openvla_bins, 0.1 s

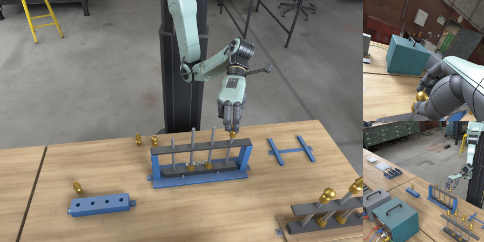R 180 15 845, 6 92 40, -46 38 -80, 20, tips 20 36 149, 31 74 150, 8 75 150, -13 51 68. Camera 881, 1 -70 -72

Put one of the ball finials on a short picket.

128 128 128 128 128 128 42 128 125 129 128 130 129 128 130 129 128 128 128
